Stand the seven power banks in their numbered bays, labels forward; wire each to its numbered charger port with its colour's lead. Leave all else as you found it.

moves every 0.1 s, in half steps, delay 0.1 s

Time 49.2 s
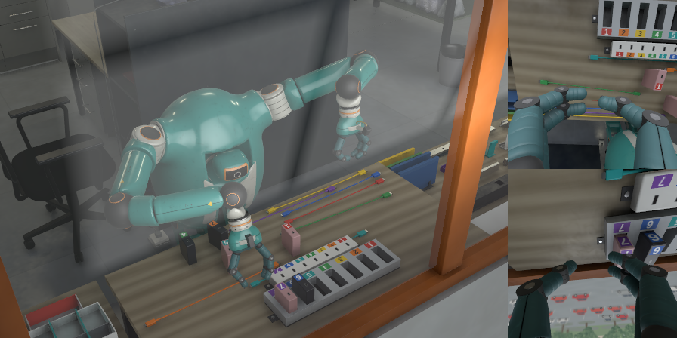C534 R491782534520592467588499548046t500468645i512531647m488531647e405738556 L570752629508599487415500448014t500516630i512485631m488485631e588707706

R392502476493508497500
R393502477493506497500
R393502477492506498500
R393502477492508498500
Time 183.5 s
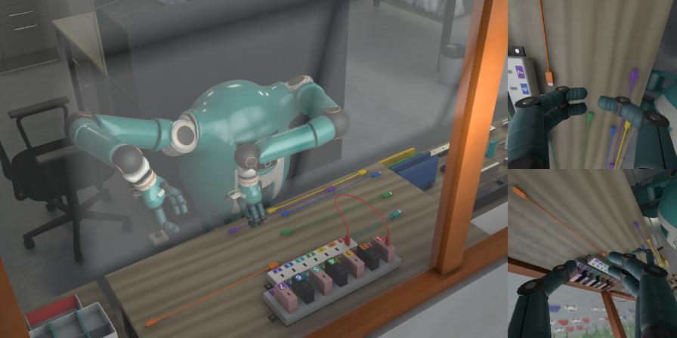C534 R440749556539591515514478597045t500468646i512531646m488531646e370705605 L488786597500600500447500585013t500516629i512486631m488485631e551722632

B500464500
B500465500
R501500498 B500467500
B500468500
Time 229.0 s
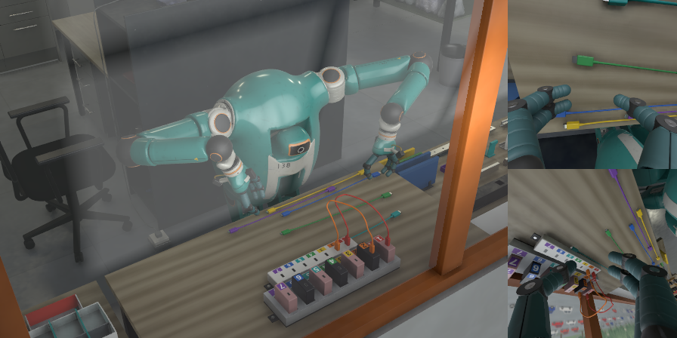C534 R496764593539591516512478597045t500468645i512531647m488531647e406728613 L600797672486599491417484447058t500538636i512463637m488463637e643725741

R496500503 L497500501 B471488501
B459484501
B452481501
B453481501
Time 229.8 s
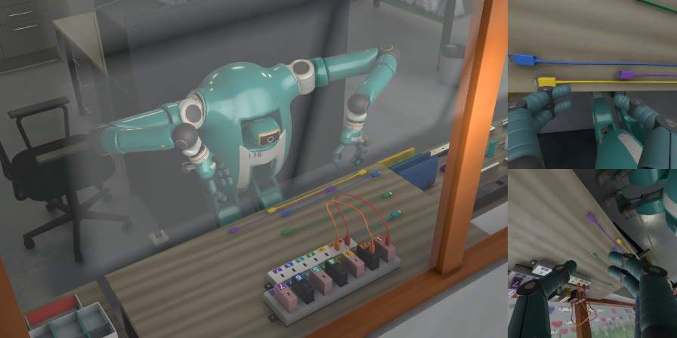C534 R471763612540590516512478597045t500468645i512531647m488531647e382728631 L575796690487599491417484447058t500538636i512463637m488463637e619725759

hold
hold
hold
hold
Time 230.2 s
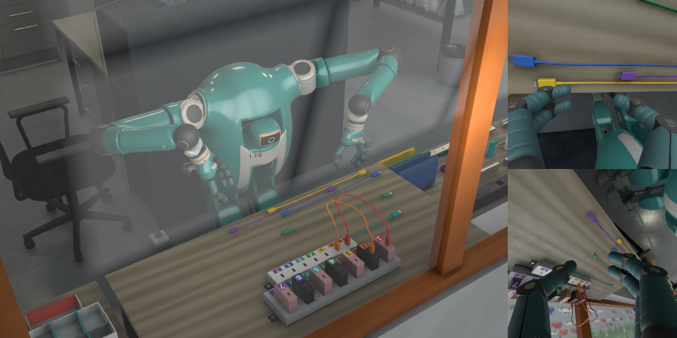C534 R472764611539591516512478597045t500468645i512531647m488531647e382728630 L576797689486599491417484447058t500538636i512463637m488463637e619726759

hold
hold
hold
hold
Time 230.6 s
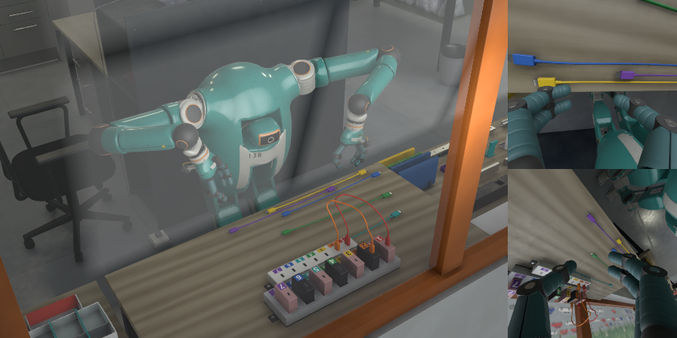C534 R472764611539591516512478597045t500468645i512531647m488531647e382728630 L576797690486599491417484447058t500538636i512463637m488463637e619725759

hold
hold
hold
L498508499
L497520496
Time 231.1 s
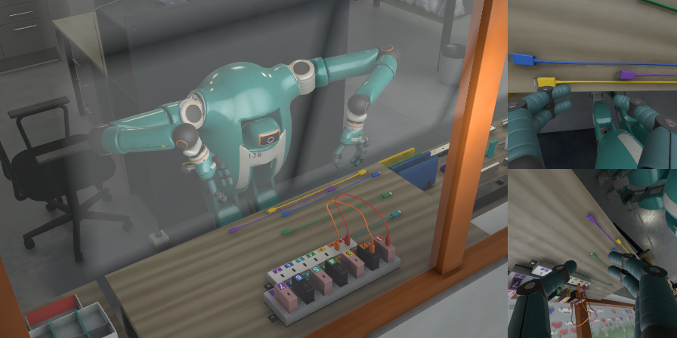C534 R472764611539591516512478597045t500468645i512531647m488531647e382728630 L575797690486599491417484447058t500538636i512463637m488463637e619725759

L496534494
L495544493
L494542495500502500500
L496536496
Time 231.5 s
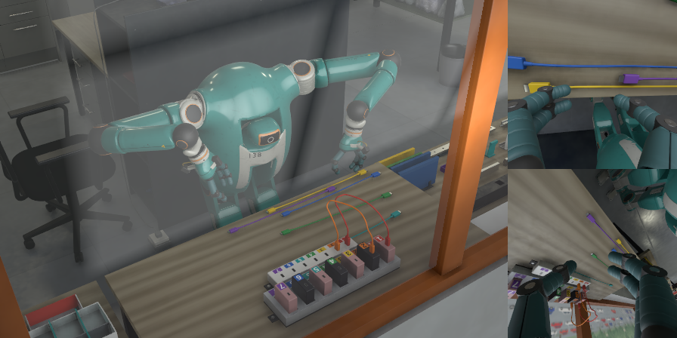C534 R472764611539591516512478597045t500468645i512531647m488531647e382728630 L575804689486599491417484447058t500538636i512463637m488463637e620730756

L498528499
L500520500
L500512500
L500508500
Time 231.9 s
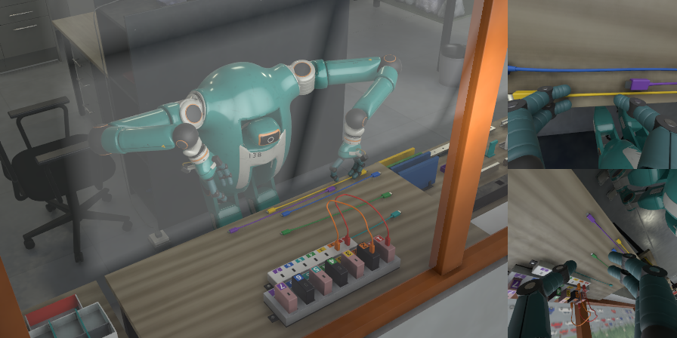C534 R472764611539591516512478597045t500468645i512531647m488531647e382728631 L574810688486599491417484447058t500538636i512463637m488463637e620733754

hold
Lm500499501
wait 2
L500502500
L504500502i500498502m500498502
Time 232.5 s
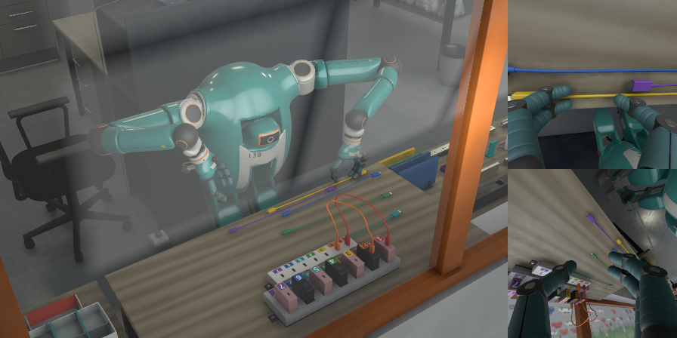C534 R472764611539591516512478597045t500468645i512531647m488531647e382728630 L574810688487599492417484447057t500538636i512464637m488464637e620733754

L512498508
L521498515499500502500
L532500521m500498501
L541500525m500498500
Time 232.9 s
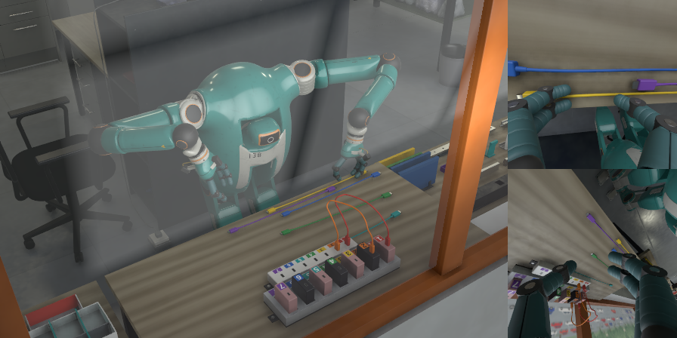C534 R472764611539591516512478597045t500468645i512531647m488531647e382728630 L577810690486599491417483447058t500538637i512463638m488463638e620732757

L549500532i500499500
L553496533
L539486524
L522472514i500500499m500501499
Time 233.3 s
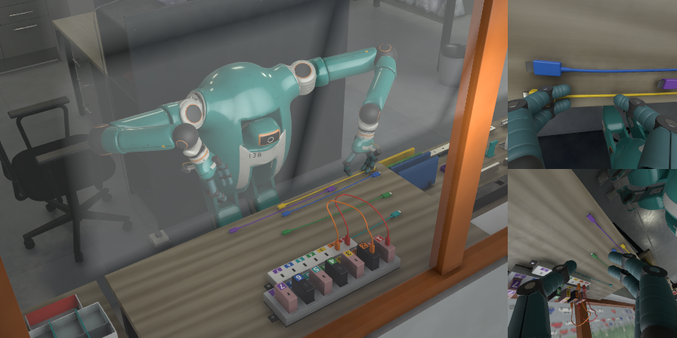C534 R472764611539591516512478597045t500468645i512531647m488531647e382728631 L589809697486599491417483447059t500538637i512462638m488462638e617726770

L507452504
L498436499
L496442498
L500462500
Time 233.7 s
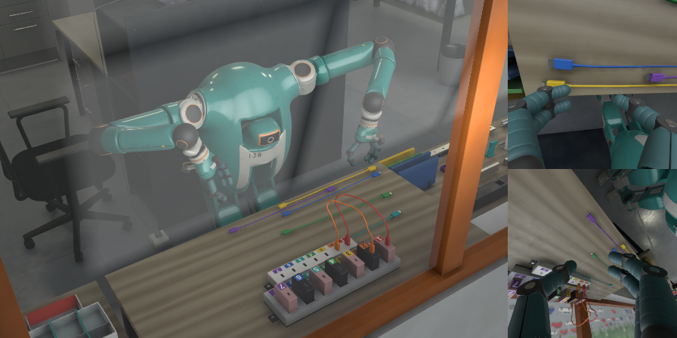C534 R472764611539591516512478597045t500468645i512531647m488531647e382728631 L589798698486599491417483447058t500538637i512463637m488463637e616722773

L500482500
hold
hold
L500500500
Lt500498497i500505494m500504494
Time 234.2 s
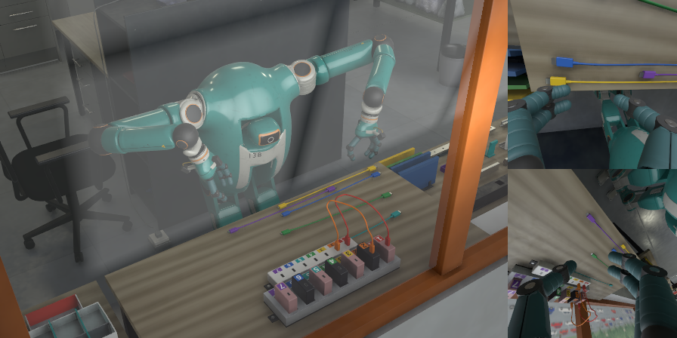C534 R472764611539591516512478597045t500468645i512531647m488531647e382728631 L589794698486599491417483447058t500538637i512463637m488463637e615721773

L498500499500504500500t500488493i500512494m500512494
L496502498500510500500i500512495m500512495
L492504494499518497500i500510498m500511498
L488504492499526497500i500511499m500511499
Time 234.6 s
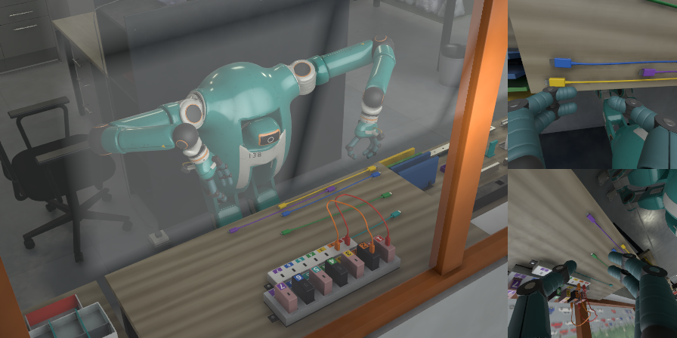C534 R472764611539591516512478597045t500468645i512531647m488531647e382728631 L588795697486599492413484454035t500527630i512475631m488475631e616721772

L485504490500534496500t500498499i500506499m500506499e508504475
L481506488498542495500t500497500i500506500m500505500
L478508486498546495500t500493500i500505500m500505500
L478508486498548495500t500495500m500504500
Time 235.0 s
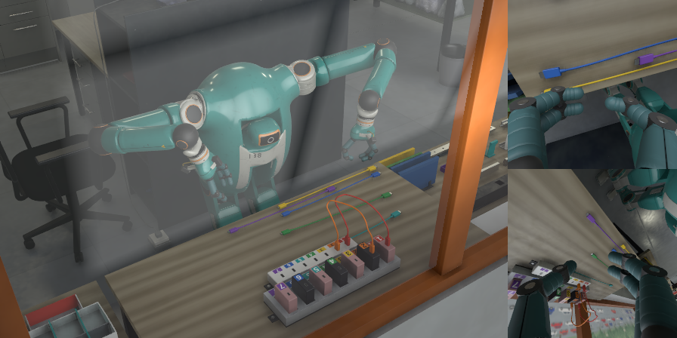C534 R472764611539591516512478597045t500468645i512531647m488531647e382728631 L585796695487599495403486478026t500525629i512482631m488482631e617722768

L478508486498548495500t500496500
L477506488498548495500t500496500
L478506486499548493500t500496500
L479508487501548494500t500499499i500501499m500502499
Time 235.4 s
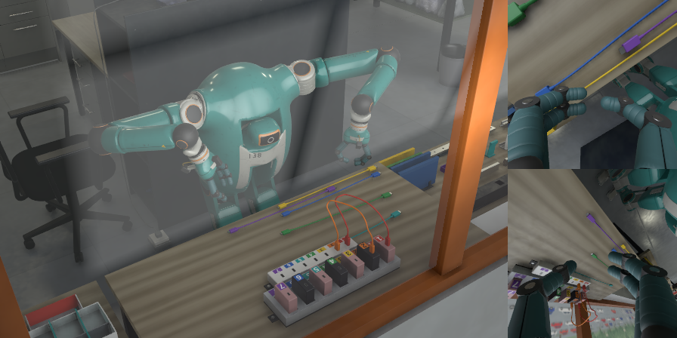C534 R472764611539591516512478597045t500468645i512531647m488531647e382728631 L580797692490599498402491515017t500519630i512485631m488485631e619726760

L479508487500548496500t500497498i500504498m500504498
L479508487498546495500t500499500i500499500m500500501e502506465
L478506486498546495500i500499501m500499501
L478506486498546495500i500498501
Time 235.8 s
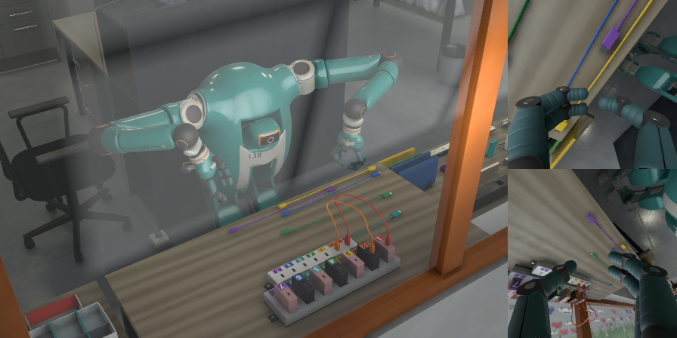C534 R472764611539591516512478597045t500468645i512531647m488531647e382728631 L575799689494600500413495549013t500516629i512486630m488487630e620729752

L479508489498546495500
L479508489498544495500
L482506491500538496500
L487504491500530496500
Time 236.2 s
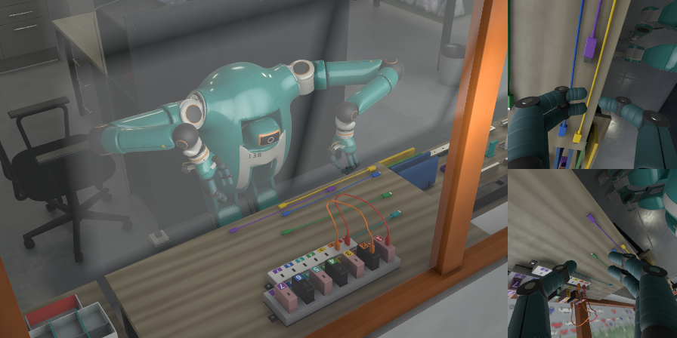C534 R472764611539591516512478597045t500468645i512531647m488531647e382728631 L571801687498600500435499576014t500516629i512485631m488486631e620731744

L490502493499520497500
L495502497500512500500
L498502499500506500500
hold
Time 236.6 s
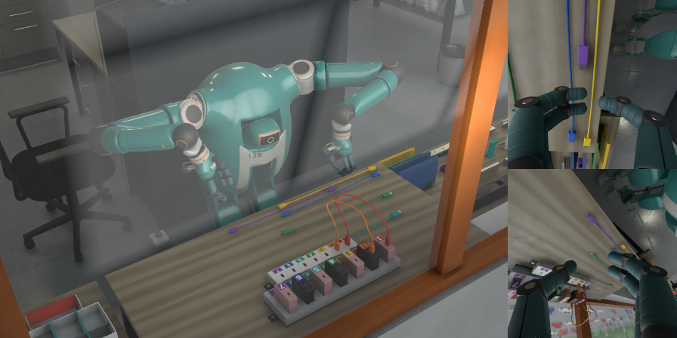C534 R472764611539591516512478597045t500468645i512531647m488531647e382728631 L569801686500600500446500584014t500516629i512485631m488486631e619733740

hold
L500508500
L500520500
L500534500500502500500
